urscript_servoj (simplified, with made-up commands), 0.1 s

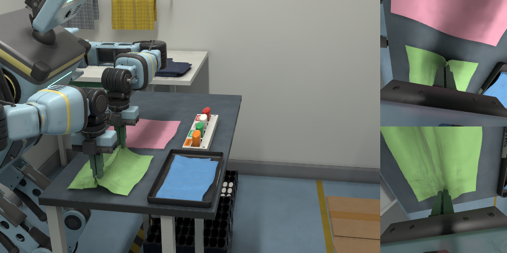R joints 137 61 -105 135 -88 83 -17, 382 -244 48, 1 0 -100, 100 0 1, 2. L joints 124 7 -90 108 91 -89 12, 382 -45 47, -1 0 -100, 100 1 -1, 2. Torso joints 300. Base. Camera 843 -1302 642, -17 91 -38, 98 18 -2
right: servoj([2.3965, 1.0653, -1.8286, 2.3640, -1.5349, 1.4483, -0.2922])
right: rq_move(250)
left: servoj([2.1677, 0.1212, -1.5752, 1.8905, 1.5842, -1.5616, 0.2123])
left: rq_move(250)
set_torso([0.300])
set_base([0.000, 0.000, 0.0000])

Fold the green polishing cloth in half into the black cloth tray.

right: servoj([2.4391, 1.0658, -1.7827, 2.3560, -1.4597, 1.4957, -0.3014])
right: rq_move(255)
left: servoj([2.2008, 0.1215, -1.5331, 1.8823, 1.6312, -1.5974, 0.2060])
left: rq_move(253)
